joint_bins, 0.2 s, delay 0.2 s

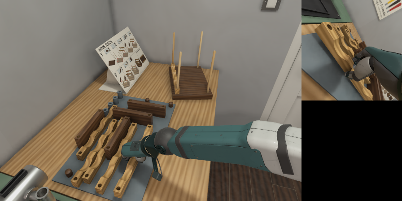R joints -80 61 59 15 -25, 191 772 803, 28 14 -95, -17 98 9, 18, tips 14 29 125, 21 62 125, 4 62 126. Torso joints 527. Base. Camera -170 510 1403, 71 36 -60, 43 -90 -3

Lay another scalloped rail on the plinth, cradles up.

127 108 145 130 128 10 129 131 126 128 126 126 128 126 127 128 128 128 128
